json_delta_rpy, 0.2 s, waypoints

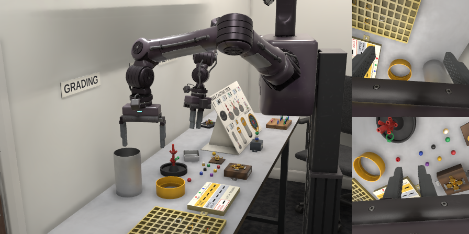R 393 -42 200, 9 20 -98, -63 -75 -21, 24. L 485 395 273, -1 0 -100, 100 0 -1, 110. Base. Camera 134 1566 696, 20 -94 -27, -98 -20 -2

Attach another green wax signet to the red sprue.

{"right": {"position": {"x": -16.7, "y": -35.8, "z": 22.3}, "rotation": {"roll": 10.6, "pitch": 2.2, "yaw": 3.1}}, "left": {"position": {"x": -0.4, "y": 1.0, "z": -0.3}, "rotation": {"roll": 0.1, "pitch": 0.0, "yaw": 0.0}}, "base": {"forward": 0.0, "left": 0.2, "turn_left": 0.0}}
